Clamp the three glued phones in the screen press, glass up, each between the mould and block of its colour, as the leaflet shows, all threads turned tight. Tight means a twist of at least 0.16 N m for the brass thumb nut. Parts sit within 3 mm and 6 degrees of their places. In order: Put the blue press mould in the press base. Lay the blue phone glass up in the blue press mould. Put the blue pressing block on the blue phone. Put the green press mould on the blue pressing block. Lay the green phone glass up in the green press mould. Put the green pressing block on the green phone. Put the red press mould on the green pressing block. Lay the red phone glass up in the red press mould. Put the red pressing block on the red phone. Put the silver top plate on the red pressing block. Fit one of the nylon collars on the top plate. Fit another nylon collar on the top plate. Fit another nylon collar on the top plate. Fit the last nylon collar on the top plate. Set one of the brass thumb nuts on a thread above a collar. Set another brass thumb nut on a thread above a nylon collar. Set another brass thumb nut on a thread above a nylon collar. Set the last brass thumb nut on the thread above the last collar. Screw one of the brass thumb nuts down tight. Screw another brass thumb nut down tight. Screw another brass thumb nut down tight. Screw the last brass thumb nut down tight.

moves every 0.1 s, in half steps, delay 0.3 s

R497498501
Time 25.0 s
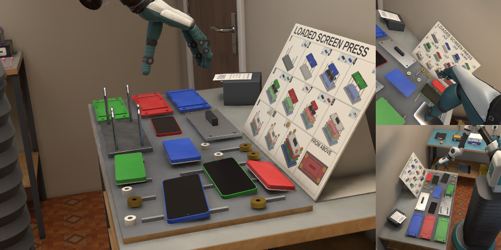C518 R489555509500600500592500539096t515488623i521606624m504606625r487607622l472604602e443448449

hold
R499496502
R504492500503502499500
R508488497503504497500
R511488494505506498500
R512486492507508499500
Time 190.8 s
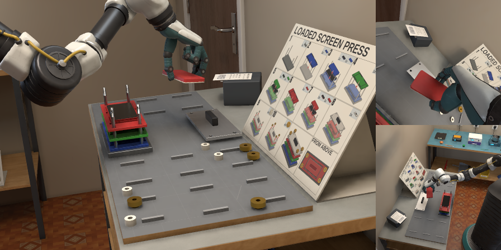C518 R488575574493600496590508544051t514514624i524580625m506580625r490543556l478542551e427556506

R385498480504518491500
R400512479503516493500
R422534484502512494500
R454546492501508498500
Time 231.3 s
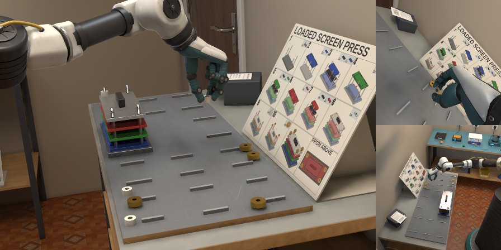C518 R502576533500600500585500553013t515532624i524559626m506560626r490542556l478542552e415537474

R429498586502512501500
R430498584500512500500
R430498584500512500500
R430496584500512500500
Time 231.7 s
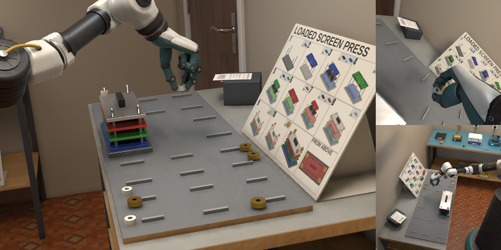C518 R488575550500600501589500545012t515532624i524558626m506560626r490543556l478542551e411548483

R430496584498512499500t501511497
R432498585497512501500t500509498i499496499m500496499
R430498584499512502500
R433498581500512500500
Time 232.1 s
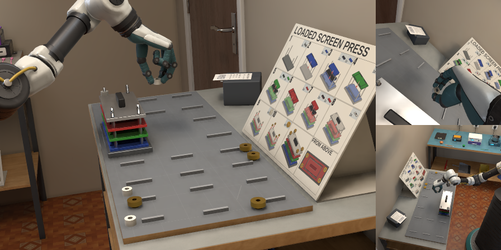C518 R473575568500600501593500536012t515532624i524558626m506560625r490543556l478542551e401562505

R439498572500512500500
R448496559500508500500
R465496540500506500500
R481496520
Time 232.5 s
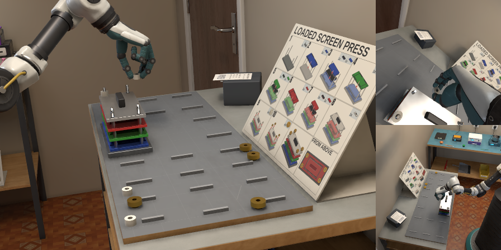C518 R459575586500600500596500528013t514532625i524559626m506560626r490543556l478542551e387567529

R491498507
hold
hold
hold
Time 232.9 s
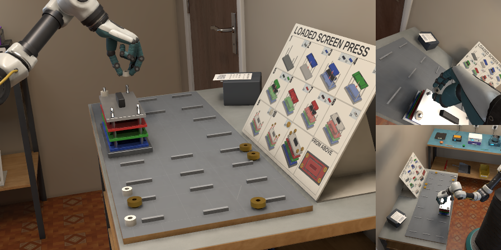C518 R453575593499600500597500524013t514532625i524559626m506560626r490543556l478542551e379566540

Rt502508497i499495498m500494497l501500501
hold
hold
hold
Rt501510498i499496499m500496499
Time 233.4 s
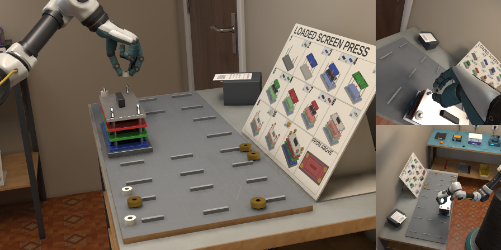C518 R453575593499600500597501524012t514532625i524558626m506560626r490543556l478542551e378566540

hold
R498502499
R497514501
R496524500
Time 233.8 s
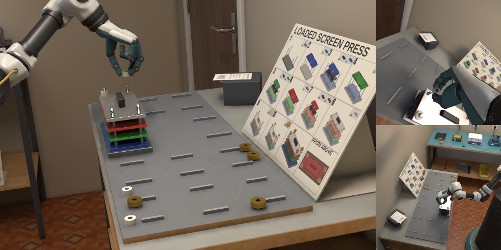C518 R452575593499600500597501524013t515532624i524558626m506560625r490543556l478542551e378566540

R496526500
R498522499501500498500
R498516499
R496508499
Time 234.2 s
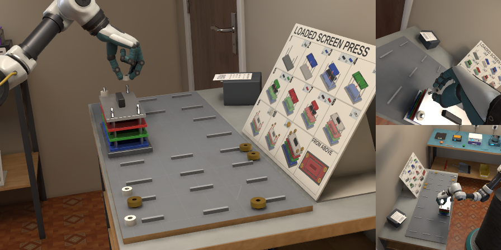C518 R452578593499600500597501524013t515532625i524559626m506560626r490543556l478542551e378567539

hold
R497498501
hold
hold
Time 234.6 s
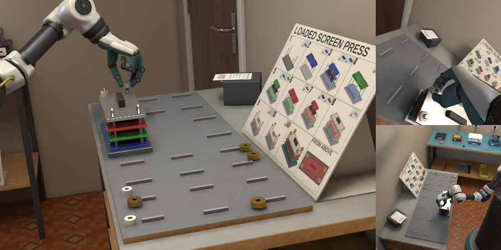C518 R452582593500600500597500524013t515532625i524559626m506560626r490543556l478542551e376568537

hold
R498504499
R498512499
R496516499
R496514499
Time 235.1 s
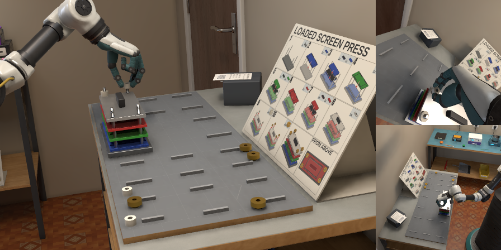C518 R453583593500600500597500524013t515532625i524559626m506560626r490543556l478542551e376568537

R498508499
hold
hold
Rt501507498i500497499m500496498
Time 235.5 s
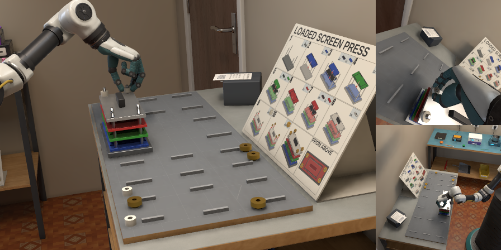C518 R452586593500600500597500524013t515532625i524558626m506560626r490543556l478542551e375569536

Rt500502499i500499499m500499499
Rt500499500i500501500m500501500
Rt500497500i499503500m500503500
Rt500495500i500505500m500505500
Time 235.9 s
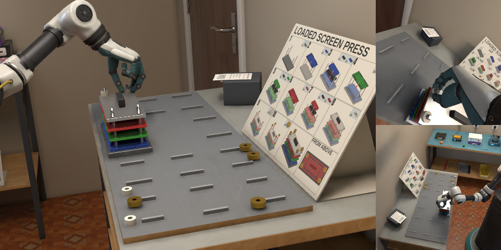C518 R453586593500600501597500524013t514531625i524558626m506560626r490543556l478542551e375569536

Rt500491500i500511500m500509500r500499502l500499501
Rt501491500i500509500r500498506l501497503
Rt501493500i500505500r500500505l501498505
Rr500500503l500499503
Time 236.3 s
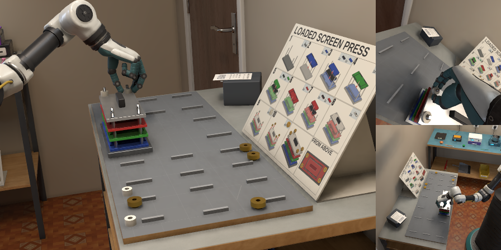C518 R453586593500600500597500524021t514527625i524563626m506564626r490543556l478542551e375569536

Rt500499500r500500502l500500502
R496494500t500502500r500500502l500500502
R496488500t500503500r500500502
R498480499t500504500r500500502l500500502
R498462499
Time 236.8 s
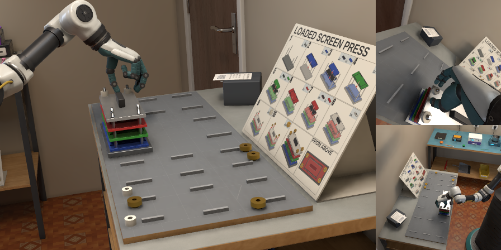C518 R453586593500600500597500524036t515519624i524570626m506570626r490541562l478539556e375569536

R498448499l501500502
R497450501r500499501
R496464500
R496480500r500499501
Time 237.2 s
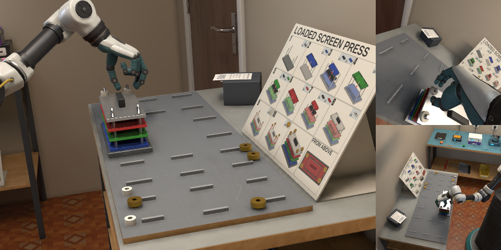C518 R453583593500600500597500524032t515523624i524570626m506570626r490541565l478539558e376569537

R498490499
hold
hold
B500500499
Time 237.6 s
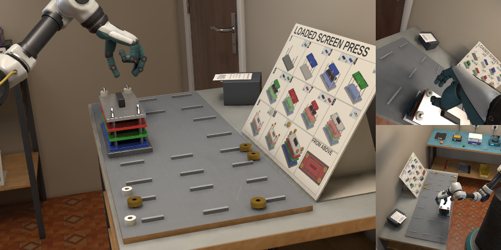C518 R452575593500600501597500524032t515524625i524570626m506570626r490540566l479539560e378567540

B496501491
B490502475
B483503458
B478504445
B475505437
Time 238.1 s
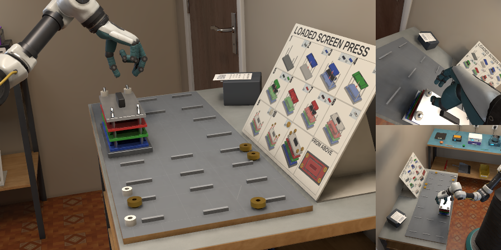C518 R453576592500600500597500523032t515524625i524570626m506570626r490540566l479539560e378566539

B474506434
B474506436
B478505445
B484503457
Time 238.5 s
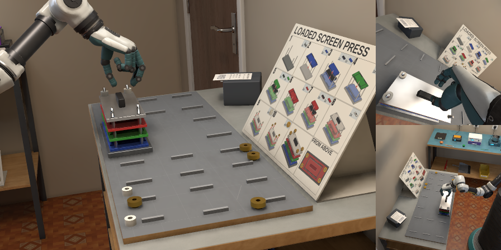C518 R454575563500600501600500508032t515524625i524570626m506570626r490540566l479539560e372567522

B490502473
hold
hold
hold
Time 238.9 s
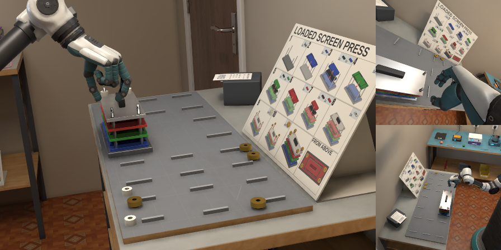C518 R449575532500600501600500491032t515524625i524570626m506570626r490540566l479539560e362566506

hold
hold
hold
R497494490t500499500i500501500
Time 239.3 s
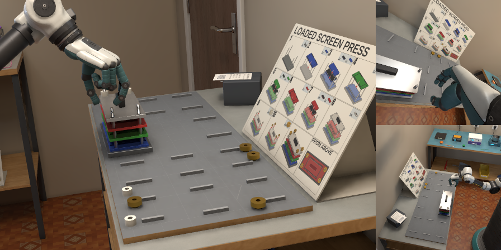C518 R450575529500600501599500490032t515524625i524570626m506570626r490540566l479539560e361566504

R504496478
R512498455
R517498436
R522496418
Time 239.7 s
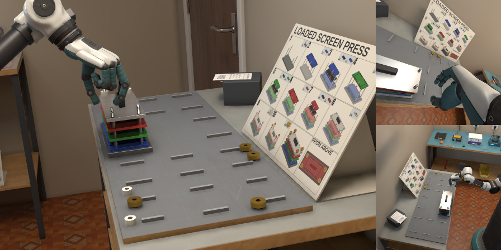C518 R450575528500600501599500490032t515524625i524570626m506570626r490540566l479539560e361567504

R523496410
R523494406
R522498408
R522514414
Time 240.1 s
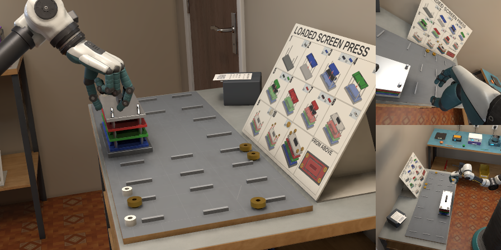C518 R454576516500600500599500490033t515523625i524571626m506570626r490540566l479539560e366567491

R520536424
R512562449
R507580473
R501584492
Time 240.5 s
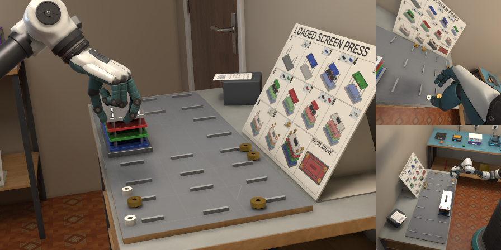C518 R459577496500600501599500490033t515523625i524571626m506570626r490540566l479539560e369564468

R498572499
R497552503
R497532501
R497512501
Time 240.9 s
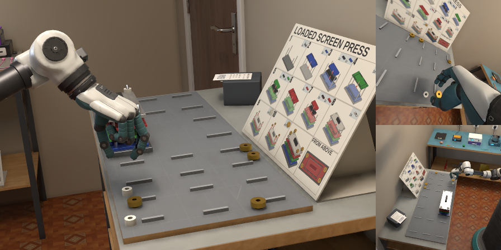C518 R462593488500600501599500490033t515523625i524571626m506570626r490540566l479539560e365565461

hold
hold
hold
hold
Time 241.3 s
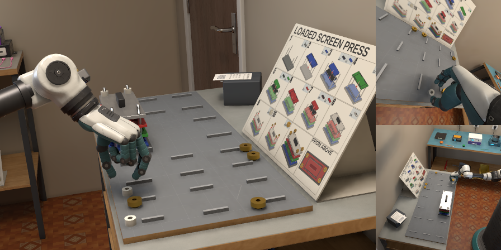C518 R461601488500600501599500490033t515523625i524571626m506570626r490540566l479539560e363567462

hold
R499496502
hold
R500496500
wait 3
R497506501
R498516499
R496528499
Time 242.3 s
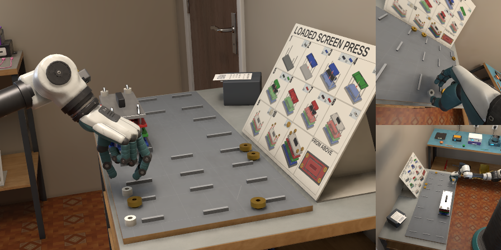C518 R462601488500600501599500490033t515523625i524571626m506570626r490540566l479539560e363567462

R496530499
R497526501
R497520501
hold
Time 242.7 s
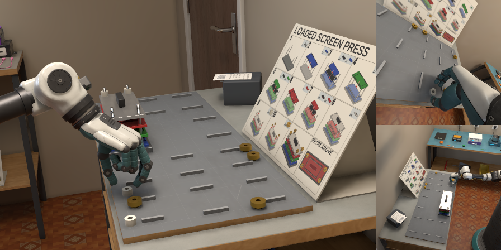C518 R462606488500600500599500490033t515523625i524571626m506570626r490540566l479539560e362568463

R497500501
Rm500501500
hold
hold
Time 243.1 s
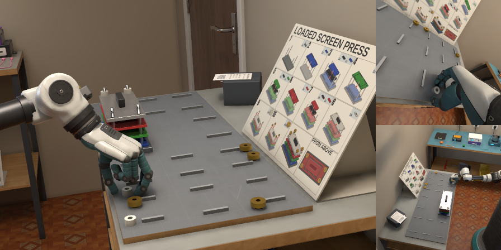C518 R462610488500600501599500490033t515523625i524571626m506570626r490540566l479539560e361568464

Rt500506500i500494500m500494500
hold
Rt500505500i500494500m500494500
Rt500505500i500494500m500494500
Rt500505500i500494500m500494500
Rt500505500i500494500m500494500
Rt500501499i500497499m500498499
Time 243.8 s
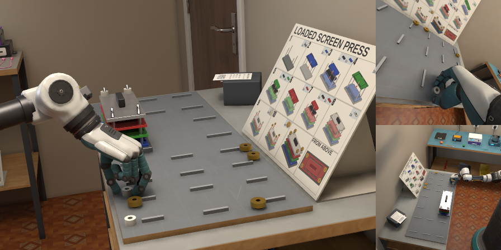C518 R462610488500600501599500490022t515528625i524565626m506565626r490540566l479539560e361568464

Rt500506498m500498498r500500499l500500499
Rt501511497i499496498m500497498r500500497l500500497
Rt501513496i499495498m500495498
Ri499494498r500500497l501500497
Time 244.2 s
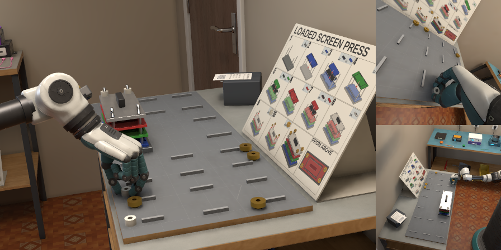C518 R462610488500600501599500490014t515530625i524559626m506560626r490540566l479539560e361568464

Rr500500497
Rt500510497r500500497l501501498
Rr500500497l500500498
hold
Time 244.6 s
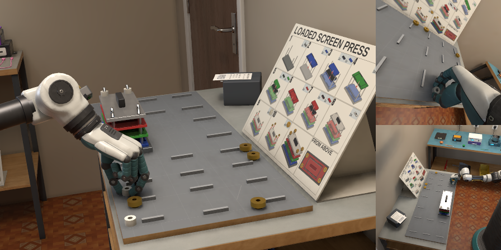C518 R462610488500600501599500490012t516533624i524560625m507560625r490540563l479539557e361568464

R497490501r500501497l500500498
R497478501
R497458501
R497434501r500501499l500501499
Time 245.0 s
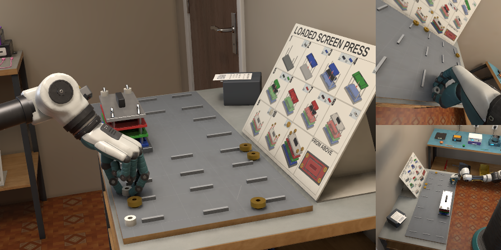C518 R462610488500600501599500490012t516533624i524560625m507560625r490540559l479539554e361568464

R499410502
R499396502
R496392516500498500500i498493498r499501499l500501499
R490398537500494500500
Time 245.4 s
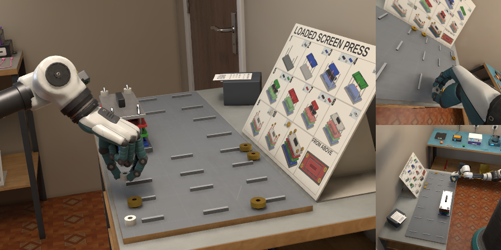C518 R461600488500600501599500490012t516533624i524560625m507560625r490541557l478540552e362567462

R485422565499488502500
R479452591499484502500
R476478607500480500500
R476492609500480500500
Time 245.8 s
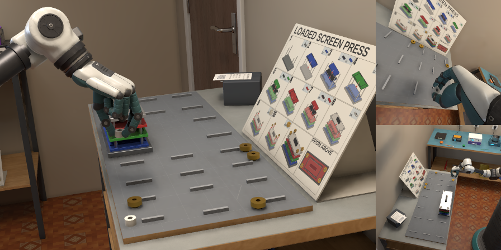C518 R461579493501600501600499492012t515533624i524560625m507560625r490542556l478541551e368563462

R476496609500480500500
R476498609500480500500
R475498606500480500500
R476498598500482500500
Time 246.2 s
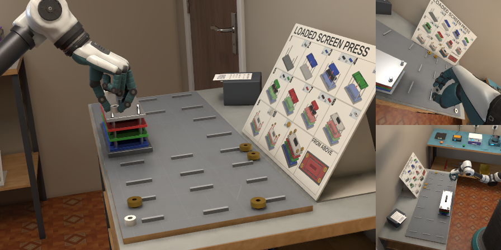C518 R456575515500600500600500506012t515533624i524560625m507560625r490542556l478541551e368566482

R481496579501484498500
R487496555501490498500
R491496529500494500500
hold
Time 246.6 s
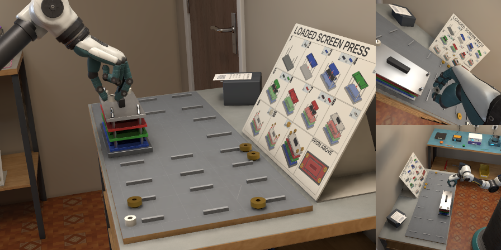C518 R451575536500600500598500520012t515533624i524560625m507560625r490542556l478541551e364565502

hold
hold
hold
hold
